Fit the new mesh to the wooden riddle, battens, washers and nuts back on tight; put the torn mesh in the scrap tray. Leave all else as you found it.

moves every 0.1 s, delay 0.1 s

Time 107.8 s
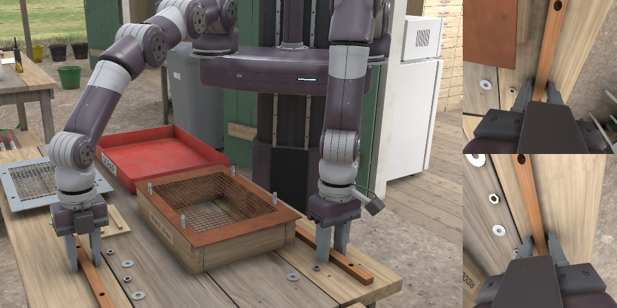C520 R430630456500600500413500451034e454531507 L550630464500600500587501549034e557506486

R501498503
hold
hold
R500493502 L500496501
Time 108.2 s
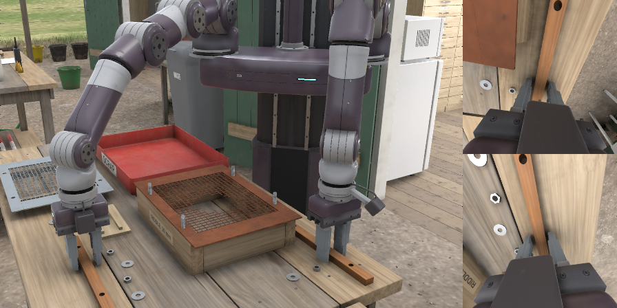C520 R430630456500600500413500451034e454530507 L550630464500600500587501549034e557506486

R500484502500501500500 L500492501500498500500
R500471503500502500500 L499485501500496500500
R501459503500503500500 L500479502500495500500
R503451504500504500500 L501475502500493500500
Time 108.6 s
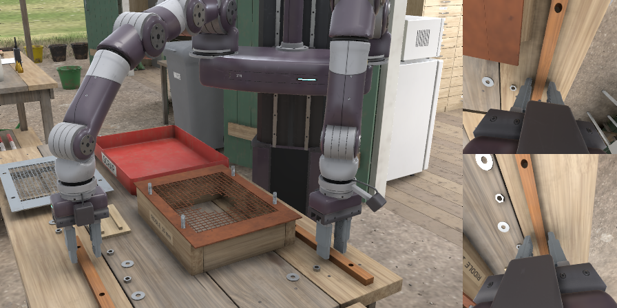C520 R430624456500600500412500452034e454523507 L550627464499600500586501552034e558503486

R508449505500505499504 L504474502500490500504
R518456507500506499500 L510476502501486499500
R530468509501507498506 L517480503501482499510
R544483512501508498500 L525485504501477499500
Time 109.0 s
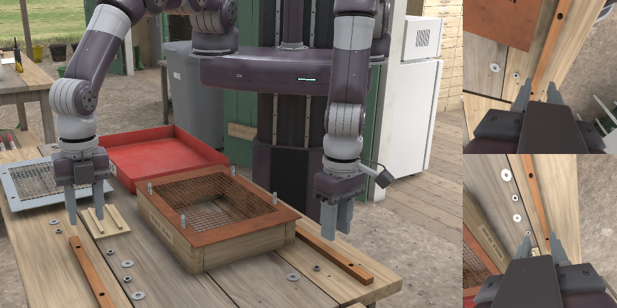C520 R434604457500600499409499459038e456502508 L552617464500600500577500563034e560493488

R553493515501509498506 L531489504502473499515
R559498517501509498500 L534491505502472499500
R560500516501509497506 L534492505502472499506
R561500516501509497500 L533492505502471499500
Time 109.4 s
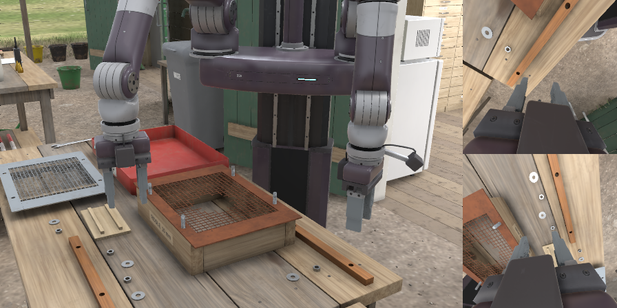C520 R455600462501600500405501470049e467490508 L565612465500600502549498587049e569488489

R560500516501509497506 L533492505502471499506
R560500517501510497500 L533491505502471499500
R561500516500510497505 L534491504502471499506
R561500516500509497500 L534492505502471499500
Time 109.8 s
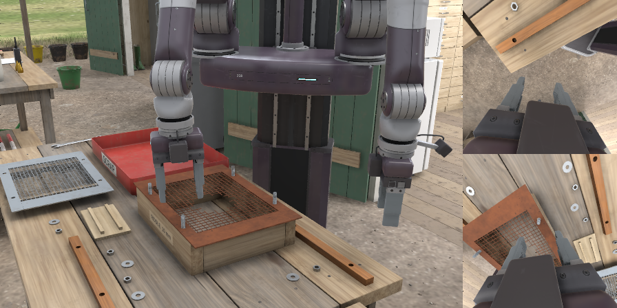C520 R480600469504600501401504483061e481484509 L579608467500600505509495599061e579485489

R561500516500509497506 L534492505502471500505
R561500517500509497500 L533491505502471500500
R560500516500509497506 L533491505502472500506
R560500516500509497500 L533491504502472500500
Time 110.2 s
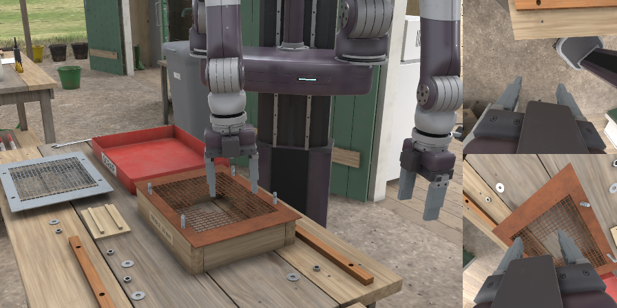C520 R508600476507600499400507498078e500481512 L595605469496600508463492592078e593482492

R561500516500510496506 L533491504502471501506
R561500515500510496500 L532492505501471501500
R561500515500509497510 L532492505501471501510
R560499515500509497500 L533492504501472501500
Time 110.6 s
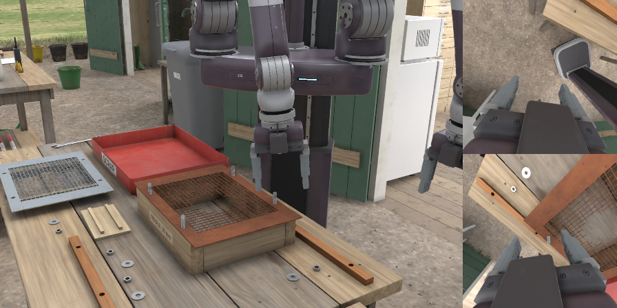C520 R533600482510599498401510512094e516481516 L609601470491599507428489568094e604481496

R559500515500509497500 L532493504501472501500
R552500514500508497500 L527495503501475501500
R542499511500506497500 L522498503501481501500
R527499508500504498500 L514501502501488500500
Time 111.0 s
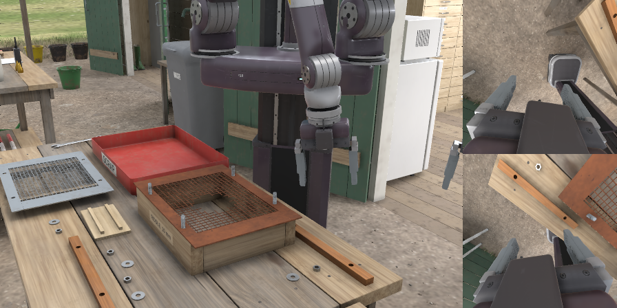C520 R556600488512599497404512524094e528483521 L622599471487599505408486536094e612481499

R516500505 L507502502500493500500
R507500502500501499500 L502501501500497499500
hold
hold
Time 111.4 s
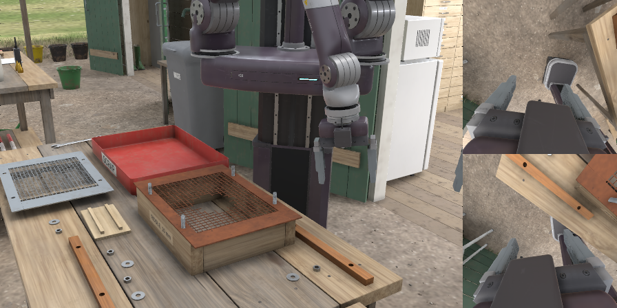C520 R562600489513599496405513527094e531484522 L625600471486599504405486527094e614482499

hold
Re503498496
Re503498496
L499499502
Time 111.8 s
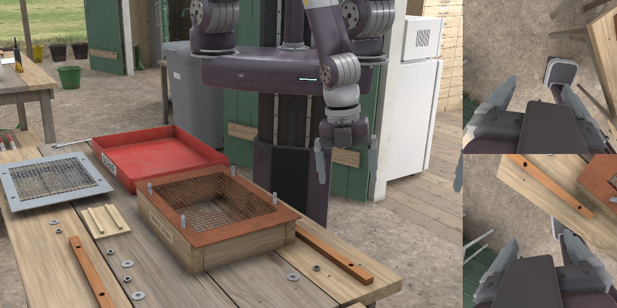C520 R562600489513599496405514527094e531484522 L625600471487599504405486527094e614482499

hold
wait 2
B500499498
B499497490
B498494478
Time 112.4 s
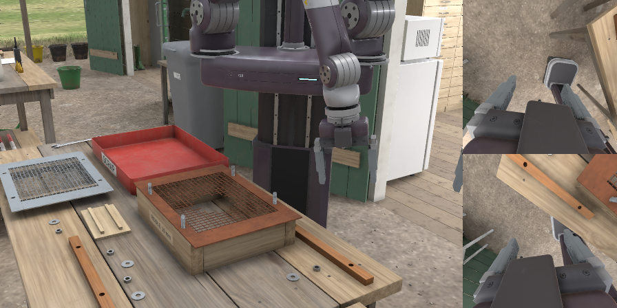C520 R562600489513599496405513528094e530484523 L624600471487599504405486528094e612482498

L498498502 B497491466
B496488455
B495485445
B495483437
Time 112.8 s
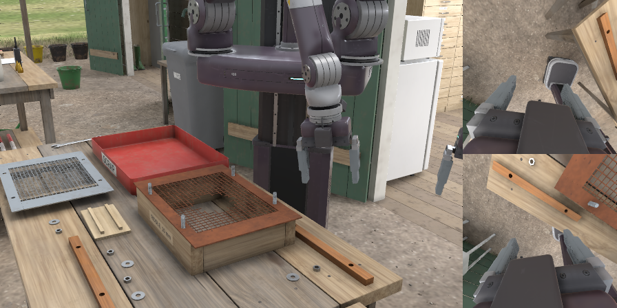C520 R551600490513599495408513536094e522484525 L611600466487599505408486536094e603482494

B494481429
B493480425
B492479422
R500498502499500500500 B492479419
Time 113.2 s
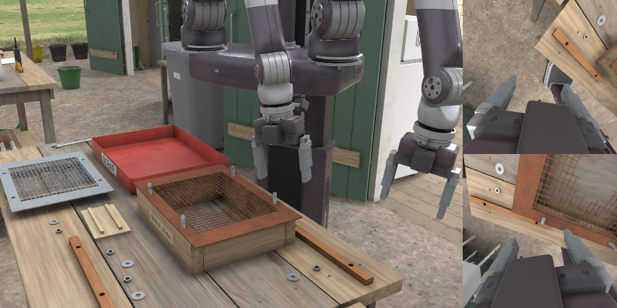C520 R526600494512599493417514554094e505484534 L580600458489599508417486554094e578482488

B493479419
B493479421
R500500501 B493480425
B493481430
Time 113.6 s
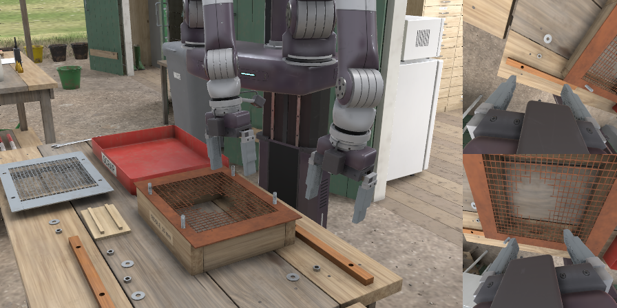C520 R495600506509599489433514573094e485484553 L539600458491599511434486574094e541482487

B494483438
B496486448
B497489457
B497492467
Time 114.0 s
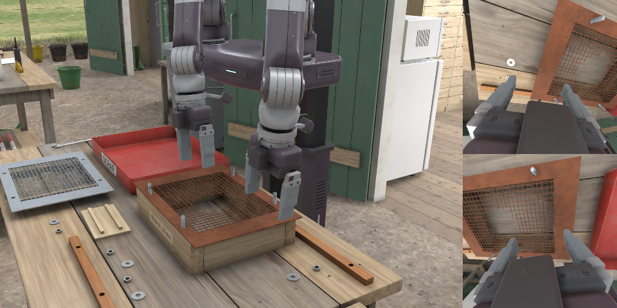C520 R479600517508599488446514583094e477484563 L515600463493599512446486583094e524482491

B498495480
B499498492
hold
hold
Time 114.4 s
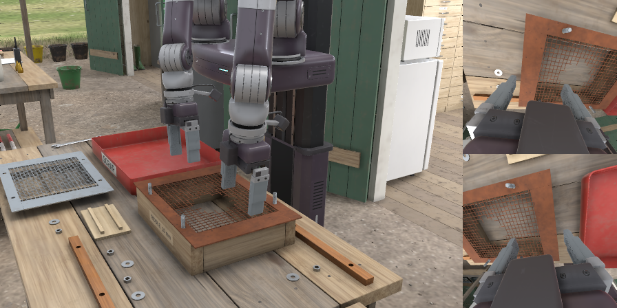C520 R473600524506599488451514586094e474483569 L506600467493599512452486586094e517481494

hold
hold
hold
hold
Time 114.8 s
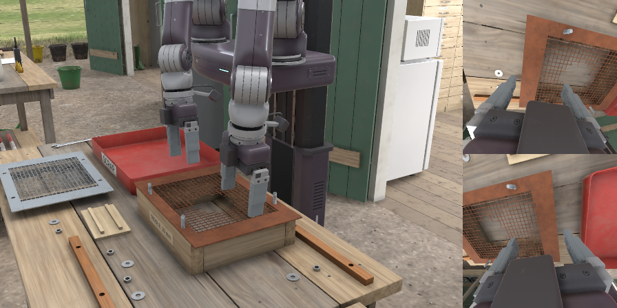C520 R473600523507599488451514586094e474483569 L505600466494599512452486586094e517481494

hold
hold
hold
hold
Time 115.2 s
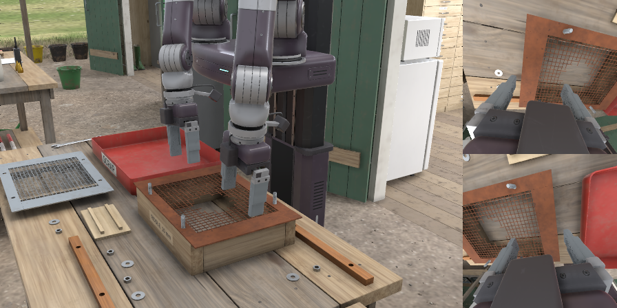C520 R473600523506599488451514586094e474483569 L505600466494599512452486586094e517481494

R501503502 L500503502
R501509501 L500508502
R502516500 L500515502
R502520500 L500520502
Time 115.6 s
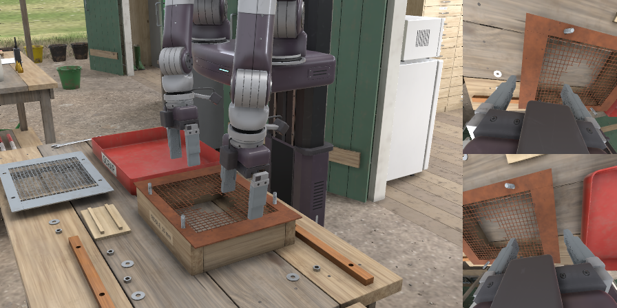C520 R473603523506599488451514586094e474485568 L505602466494599512452486586094e517483493

R503522500 L500522503
R503521500 L499521504
R503516499 L499515505
R503509498 L498509506
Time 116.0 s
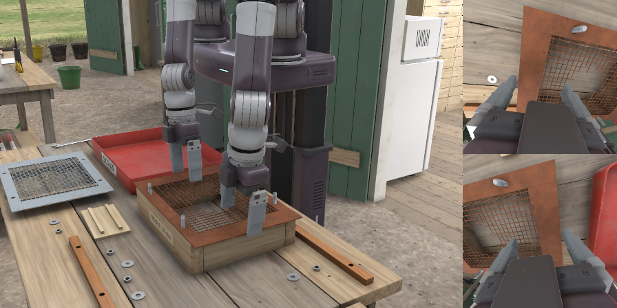C520 R474612522506599488451514586094e475492565 L505612467494599513452486586094e516490490

R503503497 L498503507
R503501497 L497500507
R503499497 L498499507
R503498496 L498499508
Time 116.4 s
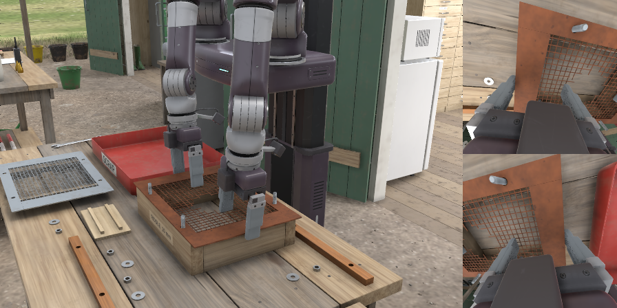C520 R475614521506599489451513586094e475495564 L504613468494599511452487587094e515492490

hold
hold
R503492495 L499494509
R503485495 L499487510502500501500
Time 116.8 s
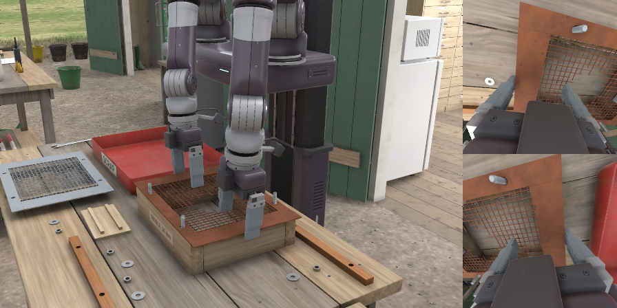C520 R475613521506599490452512587094e475495564 L504613468494599510452488587094e514491491

R503472495 L498475510
R502463496 L498466512
R500460500 L495463517
R497463507 L492466525
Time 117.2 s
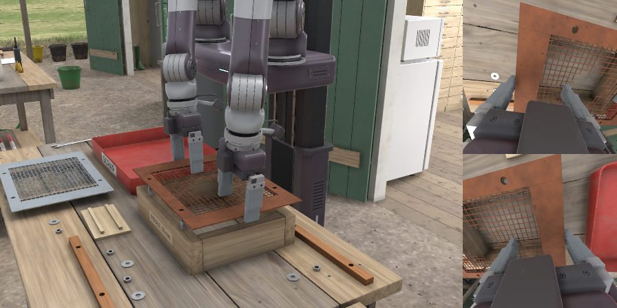C520 R475603522506599490452512587094e476488566 L503602468494599509452489587094e515483494

R492472517 L487476535
R487483527 L483487545
R483492535 L479496553
R481498539 L478502557
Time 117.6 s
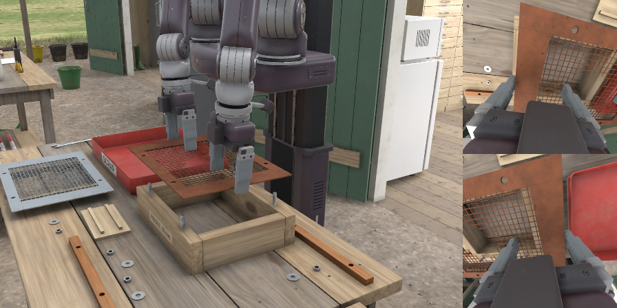C520 R470595533506599490452512587094e473477573 L498594480494599509452489587094e513473503

R481500540498499500500 L478504559
R481501541 L478504559
R480501541 L477504560
R480501541 L477504560
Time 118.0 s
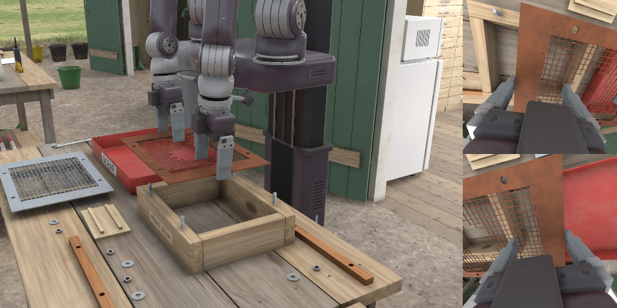C520 R460596555507599490452512587094e464473585 L488596502494599509452489587094e503471514

R480501541 L478504560
R481501542 L477504560
R481501541 L477504559
R481501541 L477503559
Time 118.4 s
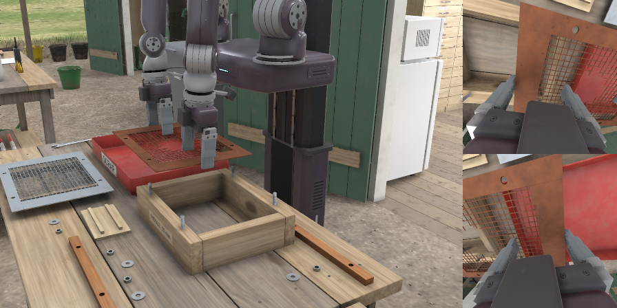C520 R451598573507599490452512587094e459474596 L480597519494599509452489587094e497471524

R481502541498499500500 L476503559
R481502542 L475503560
R481502541498499500500 L475503559
R481502542 L475503559504500501500
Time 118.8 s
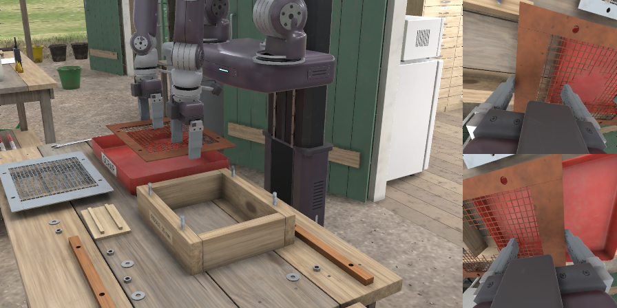C520 R441600595506599490451512586094e453475614 L470599542494599509451490587094e489474543

R506500492500500500500 L509498483500500500500
hold
hold
hold
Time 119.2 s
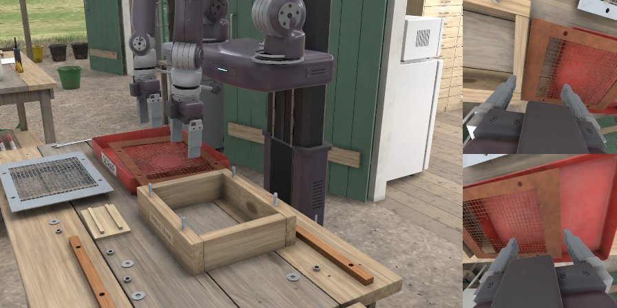C520 R442600592506599491451511586094e453475611 L472599537494599509451489587094e491473539

hold
hold
L499500502
hold
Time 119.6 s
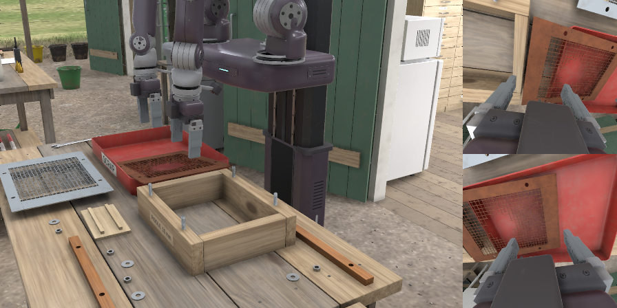C520 R442600593507599490451512586094e453475613 L472599538494599509451490587094e490473540

R501499500
R500499501 L500500501 B499500500
R498500501 L498499501 B497500500
R496501500 L496499500 B495500500
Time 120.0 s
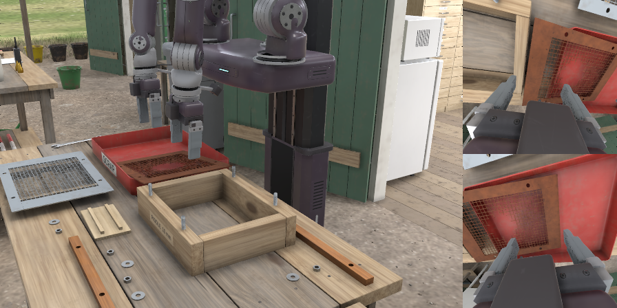C520 R442599592506599490451512586094e454475613 L472599537494599509451489587094e490473539

R495500499 L495500498 B493500500
R494500498 L494500497 B491500500
R493500497 L493500497 B490500500
R492500496 L491500497 B489500500
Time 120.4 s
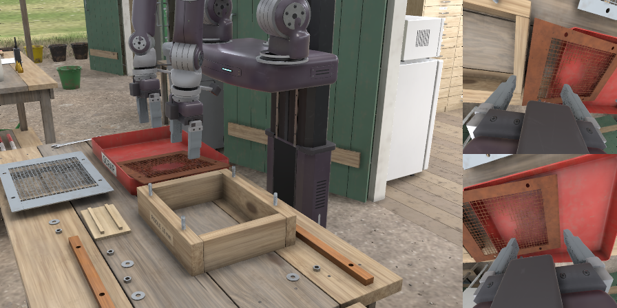C520 R442599592507599490451512586094e454475613 L472599537494599509451489587094e491473540

R490500496 L489499496 B488500500
R488500495 L488499495 B486500500
R488500495 L488500494 B485500500
R488500495 L488500494 B485500501
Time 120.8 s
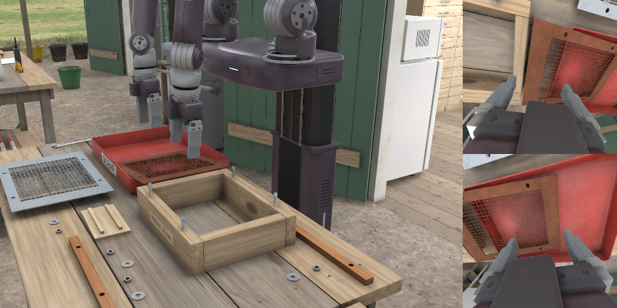C520 R442599592507599490451512586094e455476613 L472599537495599509451489587094e491473540

R487500494 L488499494 B485500501
R486500492 L486500492 B484500501
R485500491 L484501490 B483500500
R485500490 L485500490 B482500500
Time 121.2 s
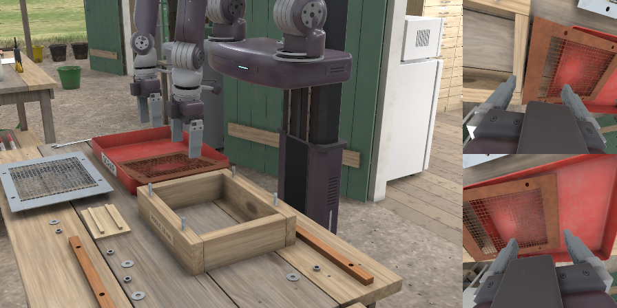C520 R442600593507599490451512586094e456476613 L472599538495599509451490587094e492474540

R486499491 L486499491 B483500500
R487499492 L487499492 B483500500
R486499492 L486499493 B483500500
R486500491 L486500492 B483499500
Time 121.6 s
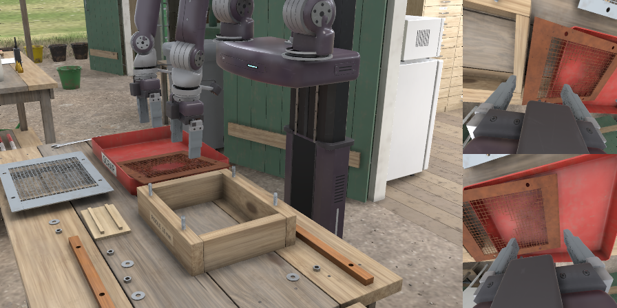C520 R442600593507599490451512586094e459478614 L473599538495599509451490587094e494475540

R487499490 L487500490 B484499500
R488500490 L487501489 B485499500
R488500491 L488501490 B487500500
R489501492 L490502491 B488500500
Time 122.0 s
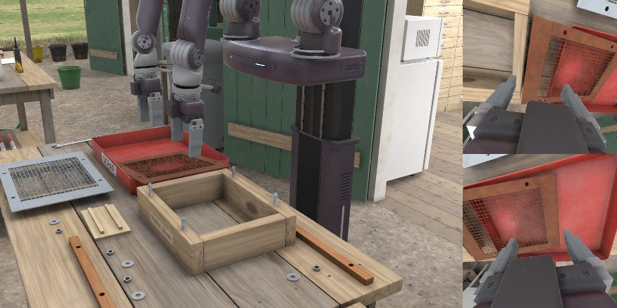C520 R442599593507599490451512586094e462479616 L472598538494599509451490587094e498476542

R492500492 L493501493 B489501500
R496499493 L495500494 B490501500
R496499494 L497500495 B492501500
R496500496 L497500496 B494500500
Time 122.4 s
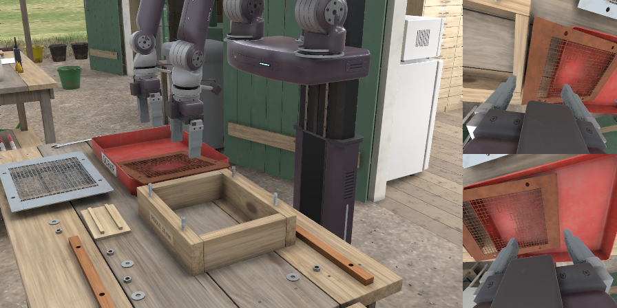C520 R442599593507599490451512586094e465480617 L473599538495599509451490587094e501478543

R497500499 L497500498 B496500500
R498500500 L498500500
hold
hold
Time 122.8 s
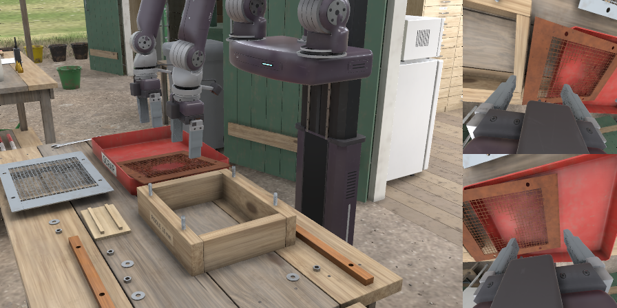C520 R442600593507599490451512586094e466481618 L472599538495599509451490587094e503478544

hold
R501504501501500501489 L500502503
R500511504501500501461 L498504508
R498520507503500502500 L494508514501500501500
R496528510504501503464 L490512520502501501500
